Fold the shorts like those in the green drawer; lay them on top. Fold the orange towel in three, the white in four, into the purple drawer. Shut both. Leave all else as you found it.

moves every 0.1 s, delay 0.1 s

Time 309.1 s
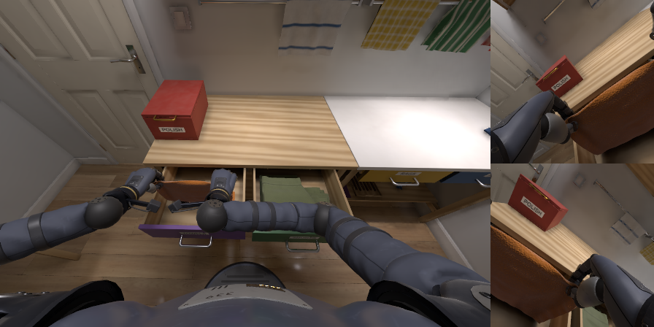C552 R478630325501594534504466594001t514542623i517558625m504558625r488552619l473554609e555615289 L422630327502594534496534406000t514456622i517441626m504444624r488452619l472447609e360563242 E500552

R500513487497501500500 L499513487497500500500
R500513487497501500500m500489495e500505494 L499513487497500500500
R500514487497500500500e502504495 L499514487497500500500
R500514488497500500500 L499514487497499501500
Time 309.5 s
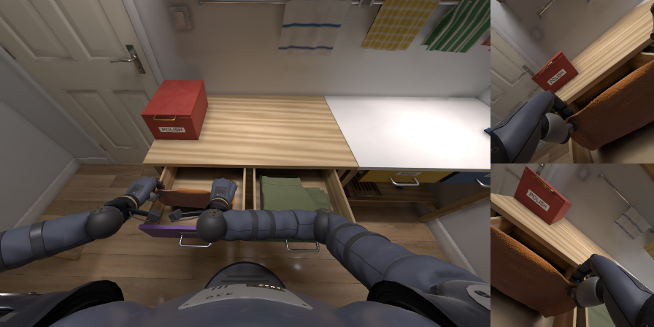C552 R478635320502595530504470595001t514542623i517558625m504558625r488552619l473554609e554618285 L422635322502595531495531405000t514456622i517441626m504444624r488452619l472447609e360563241 E500552

R500514487497500500500i503480492 L500514487
R500513487498500500500 L500514487498500500500
R500513487498500500500 L499514487497500500500
R500513488497500500500t502531483l500499500 L500512488497500500500
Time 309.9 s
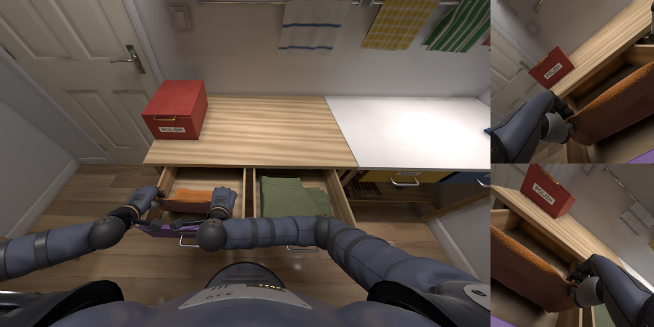C552 R478642314502596526504473596000t518542623i525557625m503557625r488552619l473554609e555620282 L422642316501596527496527404000t514456622i517441626m504444624r488452619l472447609e360564240 E500552

R500508493 L500507492
R500503497m501491496 L500503497
hold
hold
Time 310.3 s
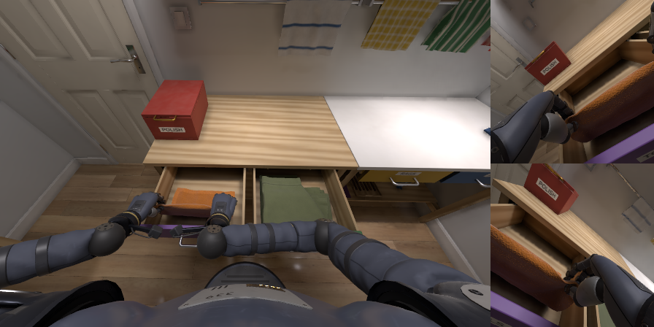C552 R478646310502597524504476597000t519543623i528557625m503555624r488552619l473553609e555622279 L421646312501597524496524403000t514456622i517441626m504444624r488452619l472447609e360564239 E500552

hold
hold
hold
hold
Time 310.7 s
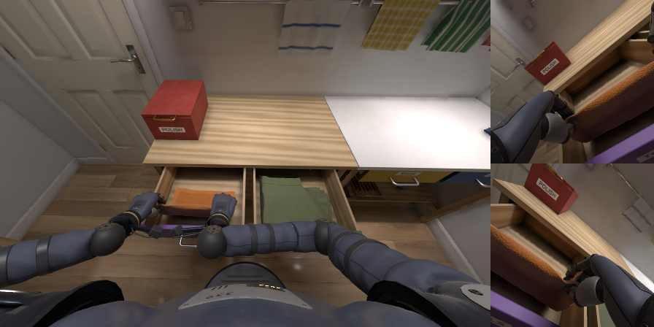C552 R478646310502597524504476597000t519543623i528557625m503554624r488552619l473553609e555622279 L421646312501597524496524403000t514456622i517441626m504444624r488452619l472447609e360564239 E500552

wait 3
R500500496 L500500495
R500500491 L500500491499500500500
R500500489499500500500 L500500489
R500500489 L500500489499500500500
R500501491 L500501491499500500500
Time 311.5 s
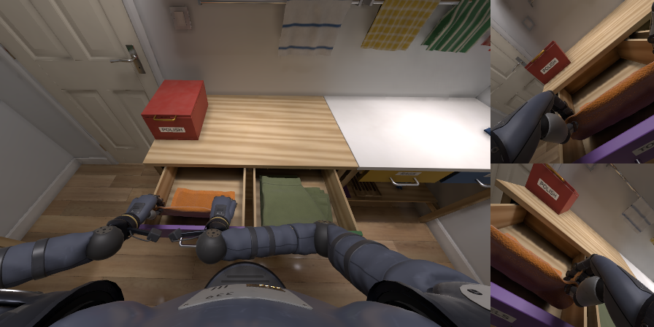C552 R478646307501597523504476597000t519543623i528557625m503554624r488552619l473553609e555622278 L421646309501597524496524403000t514456622i517441626m504444624r488452619l472447609e360562239 E500552

R500502493499500500500 L500501494499500500500
R500503498 L500502497499500500500
R500503502498500500500 L500503501498500500500
R501504505e503498504 L500505505
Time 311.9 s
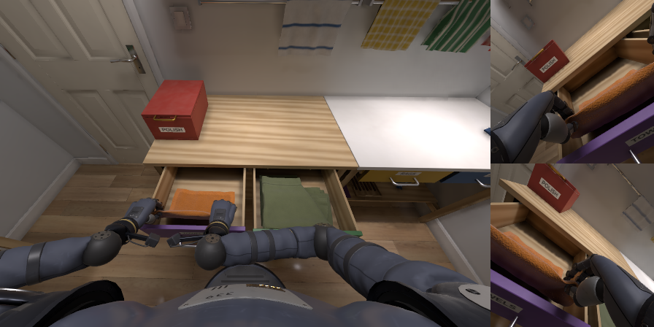C552 R477646304501597522504478597000t519543623i528557625m503554624r488552619l473553609e554623277 L421646307501597522496522403000t514456622i517441626m504444624r488452619l472447609e360561239 E500552

R501505507498500500500 L501505508498500500500
R501506509 L501505509
R500506509498499501500 L500505509498500500500
R500505509498500501500 L500506508498500500500
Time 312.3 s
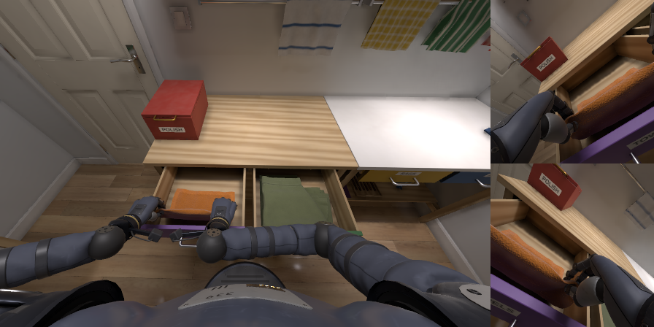C552 R478649307502598520504480598000t519543623i528557625m503554624r488552619l473553609e555622278 L422649309501598520496520402000t514456622i517441626m504444624r488452619l472447609e360565239 E500552

R501505509497500500500 L501506509498500500500
R501506509497500500500 L500506510497500500500
R501507510497500500500 L500506510497500500500
R501507511497500500500 L500507510497500500500
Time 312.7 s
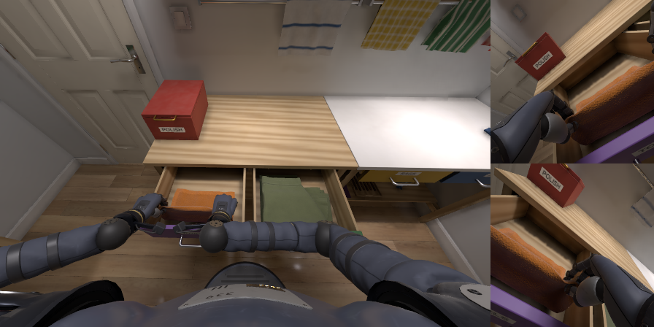C552 R478651311501599516504484599000t519543623i528557625m503554624r488552619l473553609e556622278 L422651313501599516496516401000t514456622i517441626m504444624r488452619l472447609e361570240 E500552

R501508511497500500500 L501508510496500500500
R501509511496500500500 L501509511496500500500
R500510511496500500500 L501510512496500500500
R500510512496500501500e502497505 L500510512496500501500
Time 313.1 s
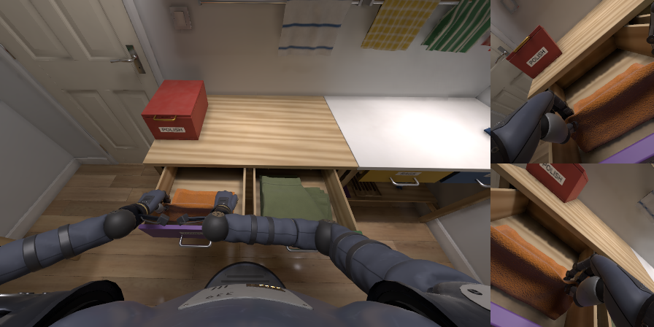C552 R478655315501599511504489599000t519543623i528557625m503554624r488552619l473553609e557622279 L422655317501599511495511401000t514456622i517441626m504444624r488452619l472447609e363575241 E500552

R500511512495499501500 L500511512495500501500
R501512513495500500500 L501512512495500500500
R501512512495500500500 L501512512496500500500
R501512512496500500500 L501511512496500500500
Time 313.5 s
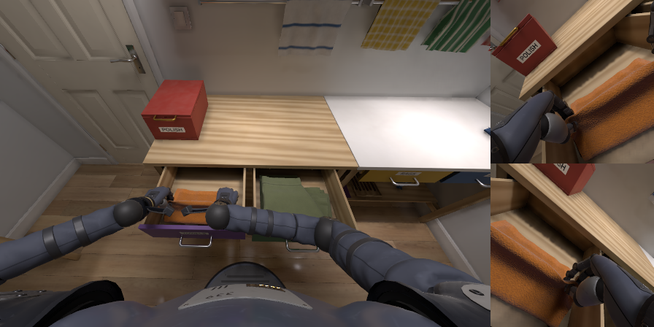C552 R478659320500600505504495600000t519543623i528557625m503554624r488552619l473553609e557621281 L422659322500600505495505400000t514456622i517441626m504445624r488452619l472447609e366582245 E500552

R501512512496500500500 L501511512495500500500
R501511512495500500500 L500511512495500500500
R500511512495500501500 L500511512496500501500
R500510512496500501500 L500511512496499501500
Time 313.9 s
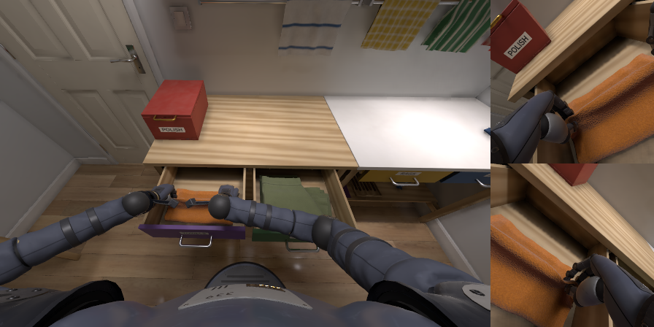C552 R478665325500600497504503600000t519543623i528557625m503554624r488552619l473553609e556620282 L422665327500600497495497400000t514456622i517441626m504445624r488452619l472447609e369587249 E500552

R501509511496500500500 L501510511496499500500
R501508510496500500500t501531483 L500509510496500500500
R500508510496500500500 L500508510496500500500
R500509510496500500500 L500508510496500500500
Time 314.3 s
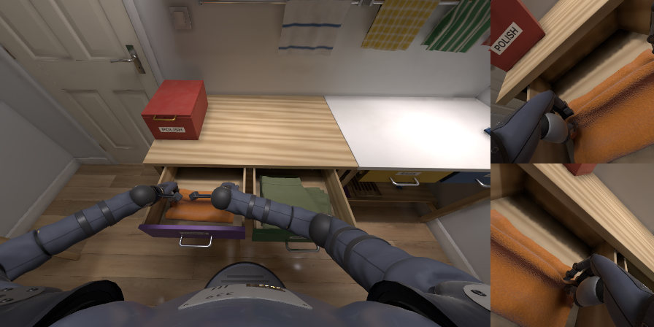C552 R479669330500600491505509599000t519543623i528557625m503554624r488552619l473553609e555619283 L422669332500600491496491401000t514456622i517441626m504445624r488452619l472447609e372592253 E500552

R501509510496500501500 L500508510496500500500
R501508510496500501500 L501508510496500500500e506504513
R500507509497500500500i492481492 L501508509497500500500
R500506507497499500500 L501506508497500500500
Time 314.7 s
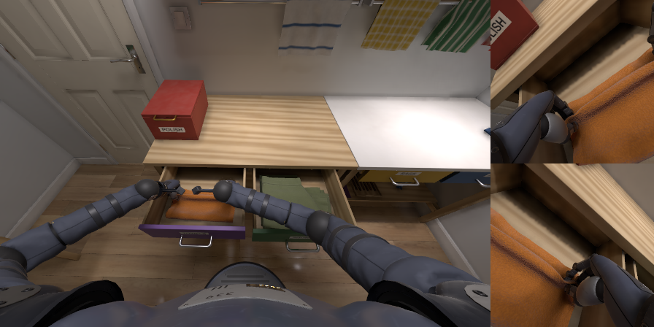C552 R479673334499599485505515599000t519543623i528557625m503554624r488552619l473553609e553618284 L423673336500599485496485401000t515457622i517441626m504445624r488452619l472447609e375594258 E500552

R500505506 L500505506
R501505506498500500500l500499500 L500504505498500501500
R501505505e498496505 L500504505
R501505505499500500500 L500504505498500500500
